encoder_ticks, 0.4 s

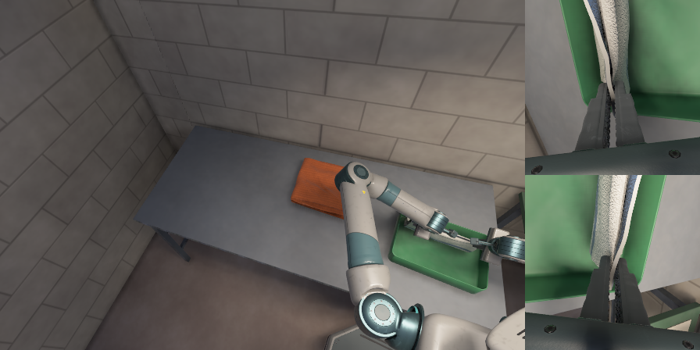R joints 85 34 -105 120 -129 78 4, 601 -130 136, 44 0 -90, 90 -1 44, 8. L joints 94 28 -116 119 53 -70 11, 605 107 136, 44 0 -90, -90 1 -44, 7. Torso joints 776. Base. Camera -134 386 1342, 48 33 -81, 44 -89 -10
3021,2437,855,3417,579,2930,2099,8,3119,2370,730,3399,2654,1247,2175,7,776,0,0,2048

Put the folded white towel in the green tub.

2978,2437,823,3482,486,2965,2178,5,3075,2367,704,3464,2557,1204,2264,5,779,0,0,2048
